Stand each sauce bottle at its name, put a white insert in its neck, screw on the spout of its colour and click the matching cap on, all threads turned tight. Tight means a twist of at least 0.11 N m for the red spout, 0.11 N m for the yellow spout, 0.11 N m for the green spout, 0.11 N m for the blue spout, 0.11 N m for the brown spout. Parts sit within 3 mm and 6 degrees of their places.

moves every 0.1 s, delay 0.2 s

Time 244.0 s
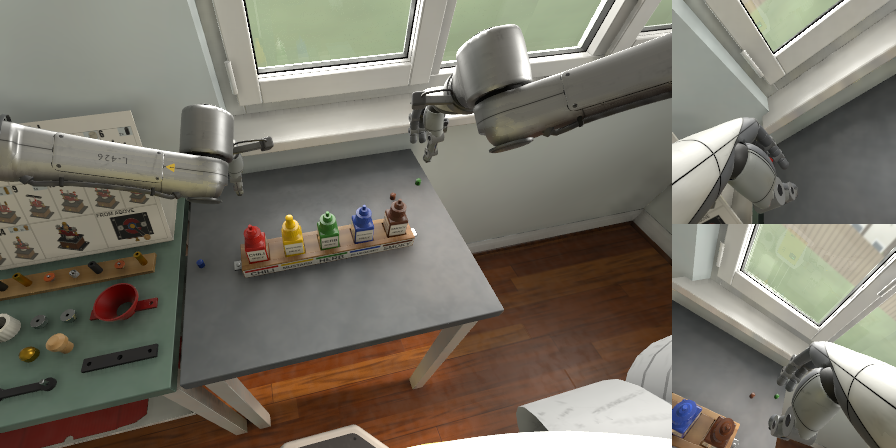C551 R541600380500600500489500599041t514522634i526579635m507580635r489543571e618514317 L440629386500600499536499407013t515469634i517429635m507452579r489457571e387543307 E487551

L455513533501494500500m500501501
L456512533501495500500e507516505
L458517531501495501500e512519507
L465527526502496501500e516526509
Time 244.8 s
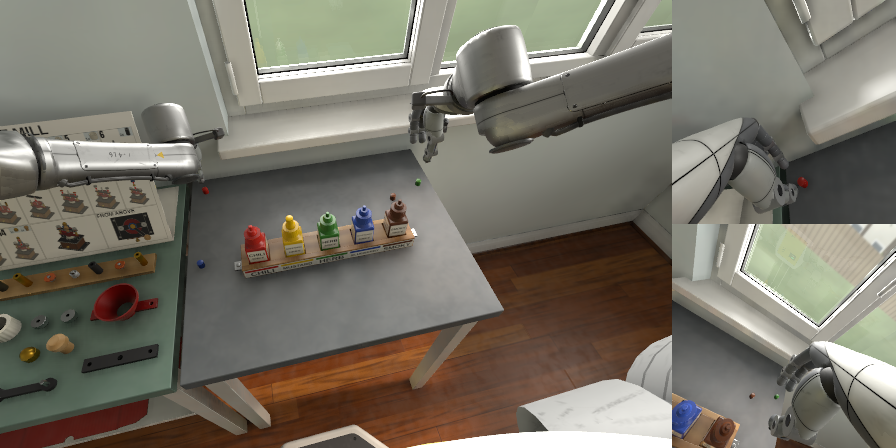C551 R541600380500600500489500599041t514522634i526579635m507580635r489543571e618514317 L410646409500600499547499412013t515470634i517429635m507453581r489457571e393558309 E487551

hold
hold
hold
L498507501
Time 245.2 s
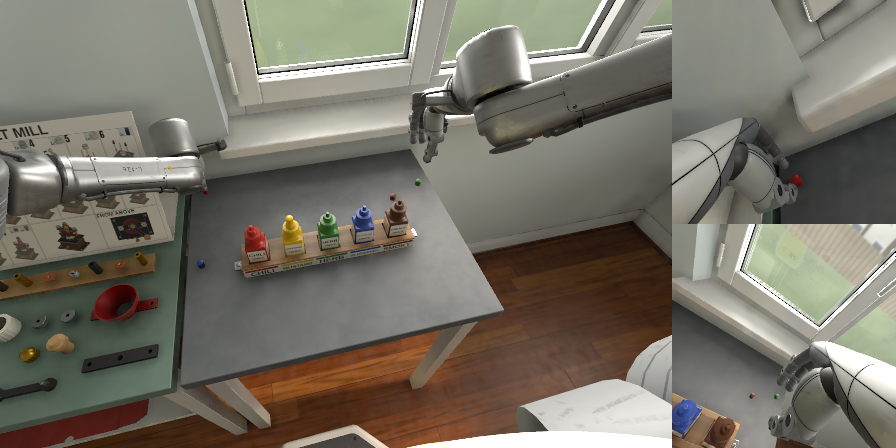C551 R541600380500600500489500599041t514522634i526579635m507580635r489543571e618514317 L410651409500600500547500412013t515470634i517429635m507453581r489457571e394562309 E487551

L498514503
L499517502
L500513500t500498500
L499508498t500499500
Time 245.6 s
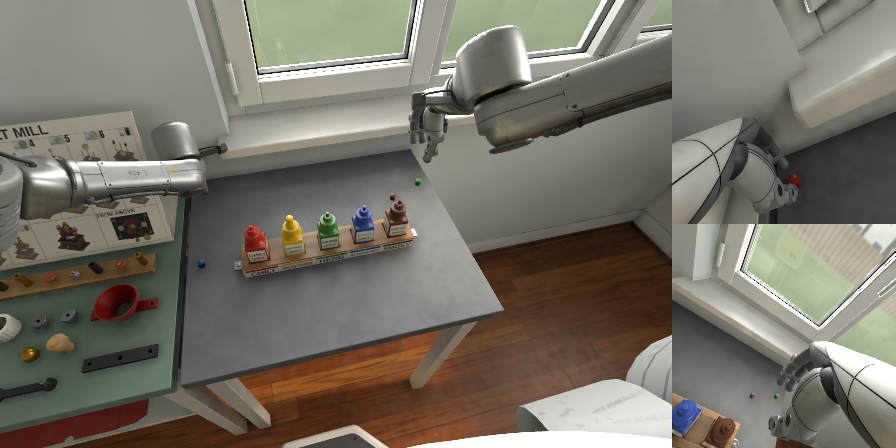C551 R541600380500600500489500599041t514522634i526579635m507580635r489543571e618514317 L410656410500600499547499412013t515470634i517429635m507453581r489457571e397566310 E487551

L500505498t500495499i500504499m500500499r500500499
Lt500499500i499500500r499500500
Li500500501m499500500r499500500
Lt500496499i500503499m499500499r500500499
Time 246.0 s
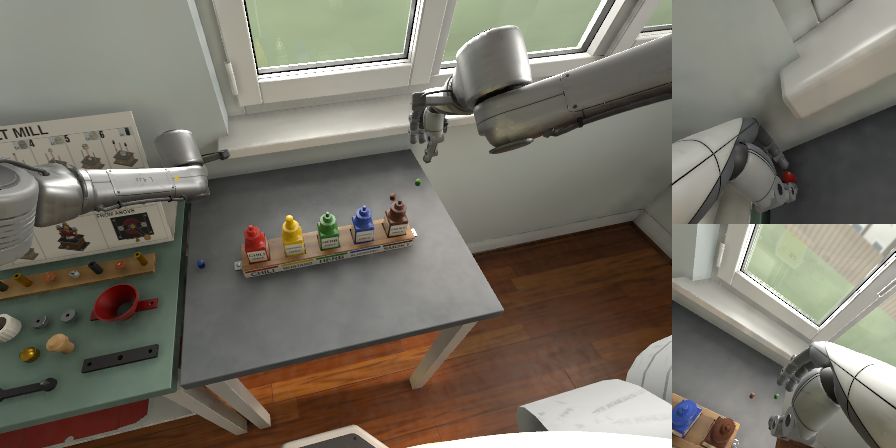C551 R541600380500600500489500599041t514522634i526579635m507580635r489543571e618514317 L410658410500600500547500412009t516467634i516431635m507453580r489457571e398569310 E487551

L499499498t500499500i500501500m500500501r501500500
Lt500497500i500503500
Lt500498501i500502501m500500501r500500501
Lt500497500i500504500
Lt501496500i501505500
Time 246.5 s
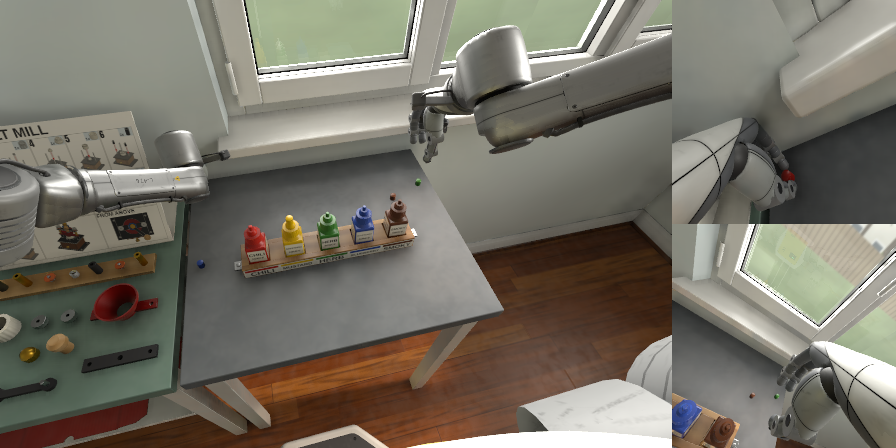C551 R541600380500600500489500599041t514522634i526579635m507580635r489543571e618514317 L410658410500600500547500412007t516465634i517431635m507453580r490457571e398569310 E487551

Lt501495500i501505500
Lt500498499i500503499
Lt501493497i501508497m500500498r500500498
Lt501488495i502512495m500500496r500500497
